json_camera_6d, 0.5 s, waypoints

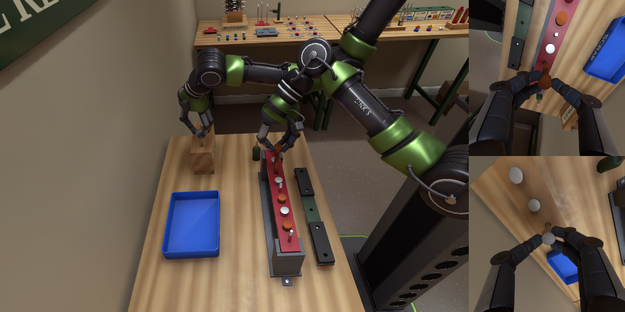R -117 -80 829, 3 72 69, 92 25 -31, 11, tips 0 -14 144, 12 15 146, -12 12 145. L 112 -26 682, 3 72 70, -96 22 -19, 12, tips 0 14 145, 12 -16 146, -12 -15 146. Base. Camera 684, -3 -72 -69
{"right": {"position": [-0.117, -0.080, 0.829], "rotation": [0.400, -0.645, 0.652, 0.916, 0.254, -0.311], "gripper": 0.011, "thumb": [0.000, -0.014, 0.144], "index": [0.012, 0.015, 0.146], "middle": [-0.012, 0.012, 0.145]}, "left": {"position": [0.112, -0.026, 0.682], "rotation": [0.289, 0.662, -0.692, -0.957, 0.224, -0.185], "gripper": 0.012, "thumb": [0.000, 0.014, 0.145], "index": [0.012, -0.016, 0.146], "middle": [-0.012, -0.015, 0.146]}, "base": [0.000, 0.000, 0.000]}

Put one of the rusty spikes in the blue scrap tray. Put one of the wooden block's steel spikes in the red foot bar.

{"right": {"position": [-0.069, -0.104, 0.750], "rotation": [0.389, -0.651, 0.652, 0.921, 0.246, -0.303], "gripper": 0.000, "thumb": [0.000, 0.002, 0.137], "index": [0.012, -0.001, 0.139], "middle": [-0.012, 0.000, 0.140]}, "left": {"position": [0.002, -0.003, 0.663], "rotation": [0.345, 0.790, -0.508, -0.937, 0.261, -0.231], "gripper": 0.000, "thumb": [0.000, 0.004, 0.141], "index": [0.012, -0.007, 0.143], "middle": [-0.012, -0.008, 0.144]}, "base": [0.000, 0.000, 0.000]}
